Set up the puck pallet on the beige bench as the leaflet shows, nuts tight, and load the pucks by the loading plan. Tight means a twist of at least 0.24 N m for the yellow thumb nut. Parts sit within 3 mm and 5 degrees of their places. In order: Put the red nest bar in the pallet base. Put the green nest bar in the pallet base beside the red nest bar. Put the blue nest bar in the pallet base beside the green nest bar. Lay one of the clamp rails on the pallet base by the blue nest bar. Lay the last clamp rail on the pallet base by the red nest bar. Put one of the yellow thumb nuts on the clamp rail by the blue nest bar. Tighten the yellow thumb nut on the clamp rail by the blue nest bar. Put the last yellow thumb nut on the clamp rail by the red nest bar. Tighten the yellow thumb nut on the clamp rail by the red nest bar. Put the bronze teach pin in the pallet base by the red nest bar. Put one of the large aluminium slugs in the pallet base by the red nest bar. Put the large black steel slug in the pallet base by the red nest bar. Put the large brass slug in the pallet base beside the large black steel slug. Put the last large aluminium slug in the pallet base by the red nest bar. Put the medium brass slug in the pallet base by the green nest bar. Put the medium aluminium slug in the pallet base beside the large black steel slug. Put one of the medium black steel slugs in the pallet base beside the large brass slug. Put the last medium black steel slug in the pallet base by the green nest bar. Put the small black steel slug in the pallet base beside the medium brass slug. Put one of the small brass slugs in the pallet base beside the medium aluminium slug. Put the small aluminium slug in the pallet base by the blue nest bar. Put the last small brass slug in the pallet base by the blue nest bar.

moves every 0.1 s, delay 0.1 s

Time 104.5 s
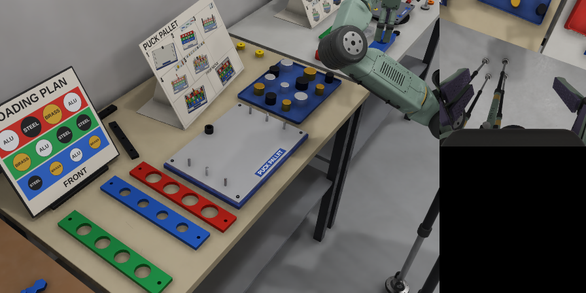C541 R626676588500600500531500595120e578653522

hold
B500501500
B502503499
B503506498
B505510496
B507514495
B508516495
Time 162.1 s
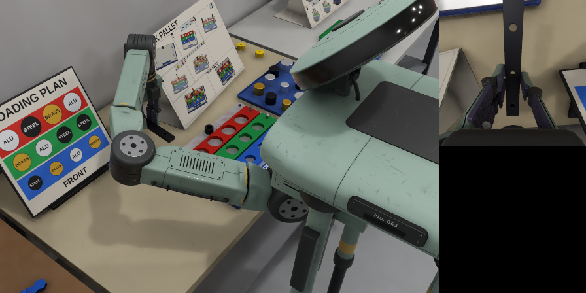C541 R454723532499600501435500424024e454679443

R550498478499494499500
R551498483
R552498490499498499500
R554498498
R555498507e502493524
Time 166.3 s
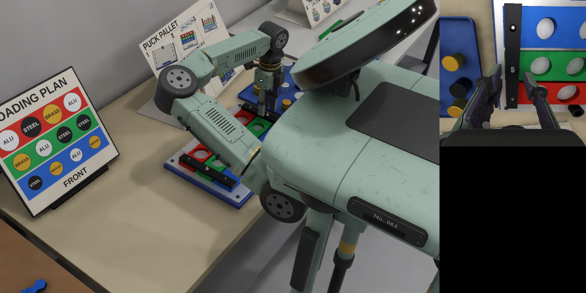C541 R538722558500600500441500419041e475665493

R487459492500492500500e495494489
R480468489500489500500e489501486
R474482486500486500500e486501480
R473493484499484500500
R475499485499486500500
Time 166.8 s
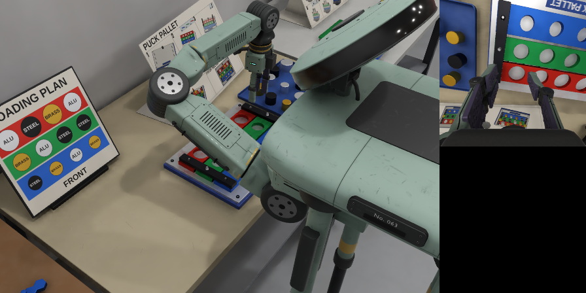C541 R526708551500600500462500407049e470664483

R481503489500489500500
R487507493500492500500
R494507496
R497504498
hold
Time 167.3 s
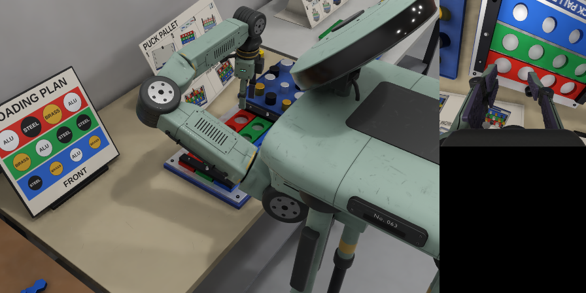C541 R521711548500600500471500404049e466664477

hold
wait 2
B500497500
B500494500
R501501501 B499490500
B499487500
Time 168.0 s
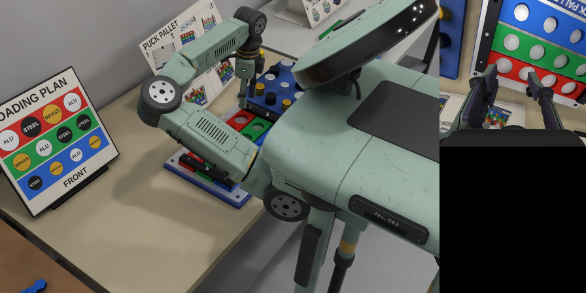C541 R522711549500600500471500404049e468664479

B499484500
B499481500
B498478500
B498475500
B498473500
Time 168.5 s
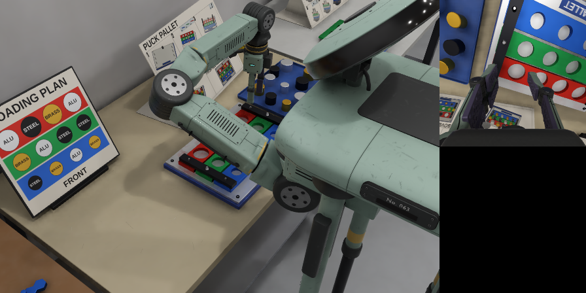C541 R529711558500600500471500404049e475664487

B498470500
B498468500
B497465500
B497463500
B497461499
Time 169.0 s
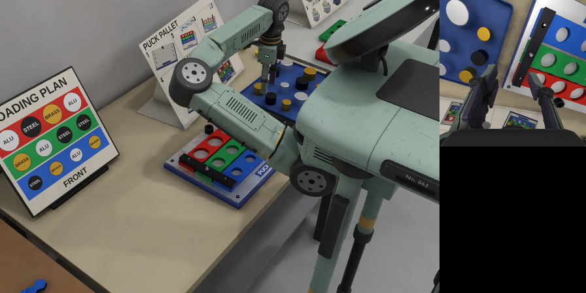C541 R541711571500600500471500404049e487664500

B497460499
B497459500
B497457500
B497456500
B497455500
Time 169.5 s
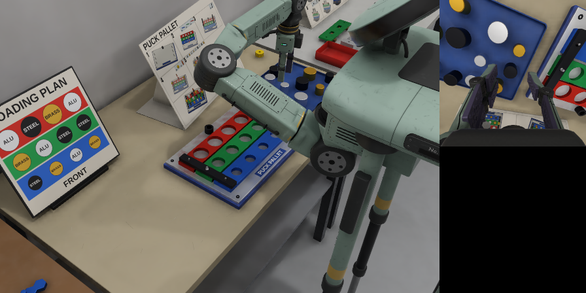C541 R556711588500600500471500404049e502664518

B497455500
B497454500
B497455500
B497455500
B497454500
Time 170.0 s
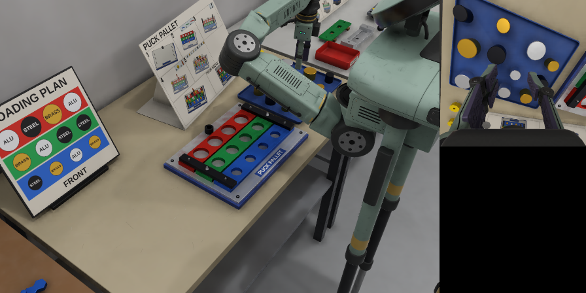C541 R572711607500600500471500404049e518664536

B497455500
B497456499
B497458499
B497459500
B497461500
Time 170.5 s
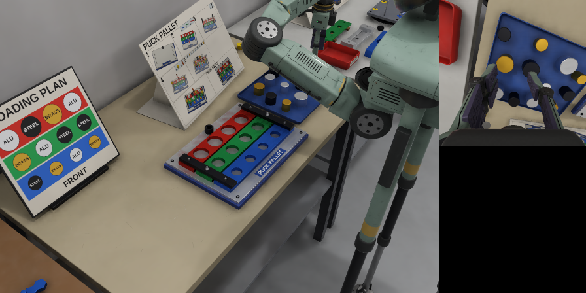C541 R588711625500600500471500404049e533664554

B497462500
B497464500
B498467500
B498468500
B498470500
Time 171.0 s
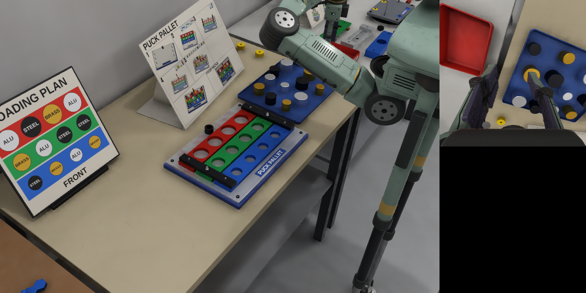C541 R600711639500600500471500404049e546664569

B498473500
B498477500
B498480500
B499482500
B499485500
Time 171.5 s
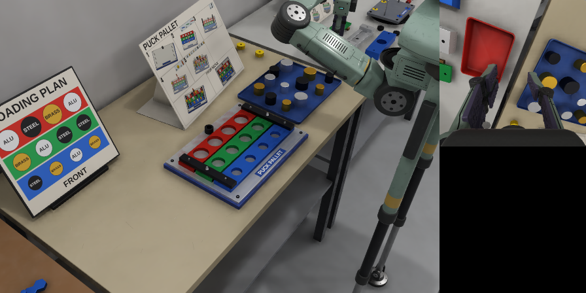C541 R609711649500600500471500404049e554664578

B499488500
B499492500
B500495500
hold
hold
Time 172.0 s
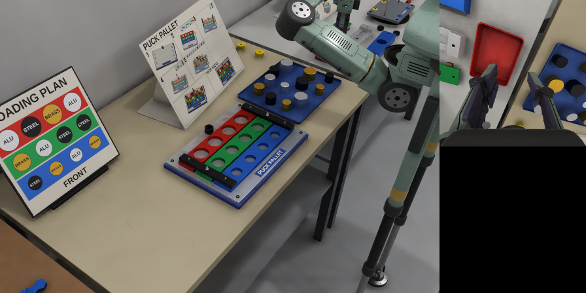C541 R611711652500600500471500404049e557664581

hold
R493501501500499500500
R484503503500498500500
R477504505500497500500
R473504506500496500500
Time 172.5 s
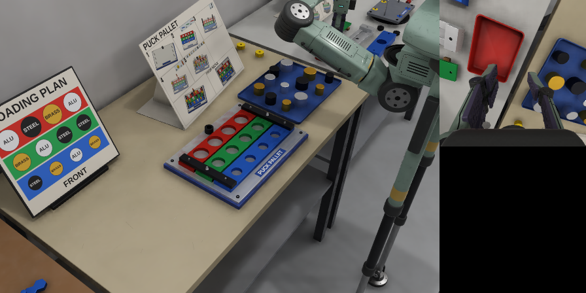C541 R604712653500600500474500404049e555665579

R466505507500495500500
R458506508500494500500
R453508509500493500500
R452508510500493500500
R451508510500493501500
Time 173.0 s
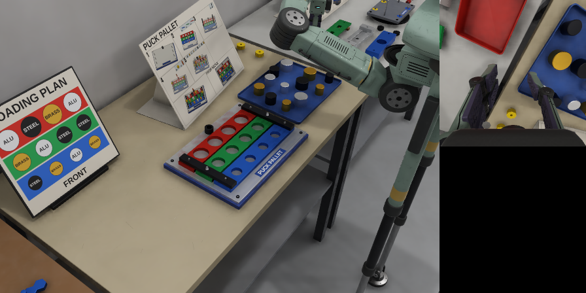C541 R583716657501600500484500401049e552669574

R450507510500493501500e495511497
R452507510500493501500e496511499
R451508511500493501500e498508501
R451510511501493501500
R453512510501493501500
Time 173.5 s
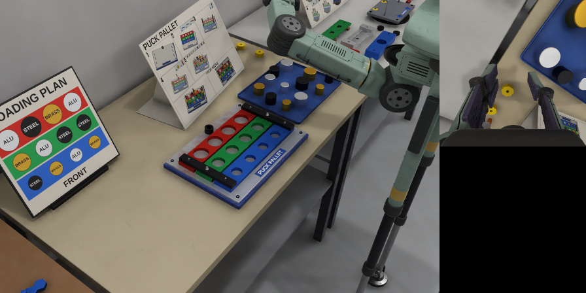C541 R556720663501600500498500400049e550674574

R459516508500494501500
R467520507500495501500
R481521505
R492518503
R498509501
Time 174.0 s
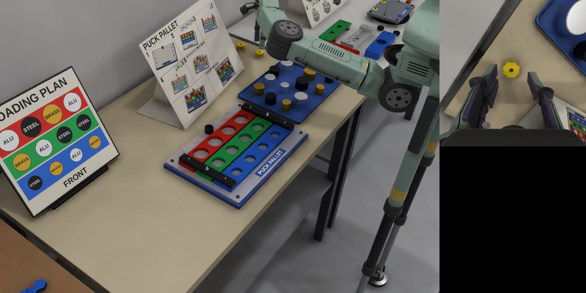C541 R541730666500600499505499400049e550679577

R500503500
hold
hold
R500500501500503500500
R500500501500506500500
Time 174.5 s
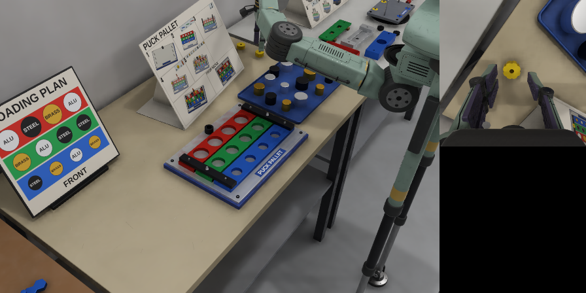C541 R541730666500600500503500400049e549680577

R500500500501509500500
R500500500501512500500
R500500500500513500500
R500501500499513500500
R500503500500513500500
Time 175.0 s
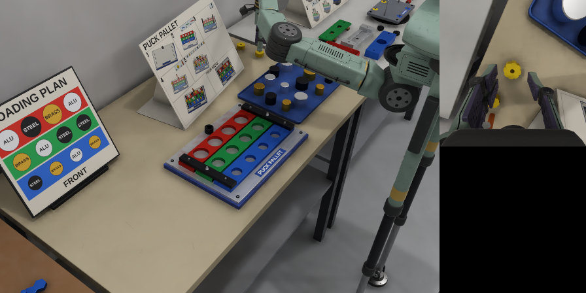C541 R541731666500600500482500402049e549680577

R500507501500513500500
R500514501500509500500
R500520500500505500500
R500519499
R500513500
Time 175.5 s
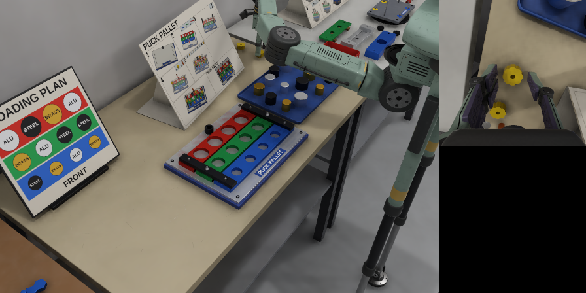C541 R541738666500600500468500405049e548684576

R500506500
hold
hold
R500500500500500500472
hold
hold
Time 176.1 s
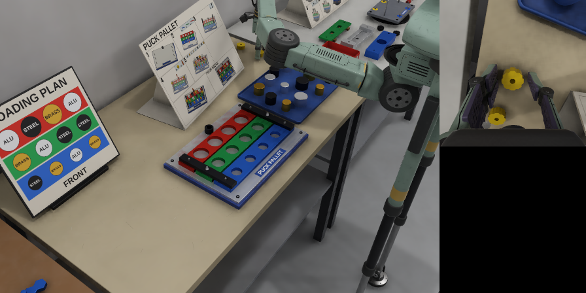C541 R541740666500600500468500405045e548685576

hold
hold
hold
hold
hold
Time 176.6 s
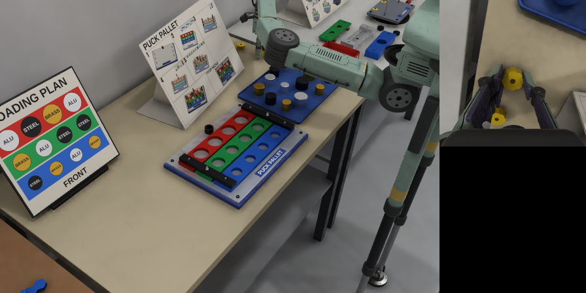C541 R541740666500600500468500405031e548685576

hold
hold
R500489499
R499478497500498500500
R496468487500493500500
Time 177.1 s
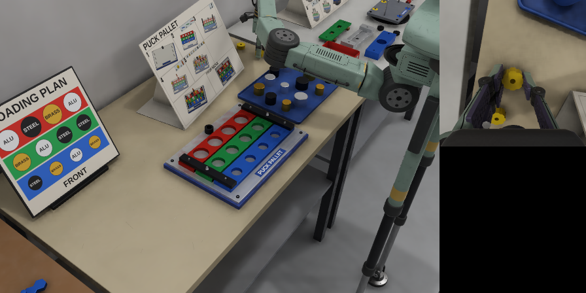C541 R541735665500600500469500405031e548683576

R493466476500488500500
R489472463500484499500
R487479454500479499500
R486487449499477499500
R487494450499477499500e496496454
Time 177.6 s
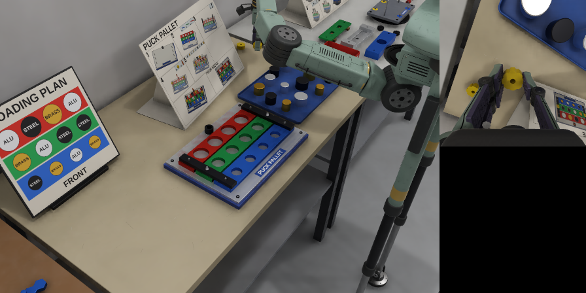C541 R536722645500600501501501400031e546675556

R486498450499476500500e498499454
R486500450499476500500
R486500449499477499500
R485500449500477499500
R485500450500476499500
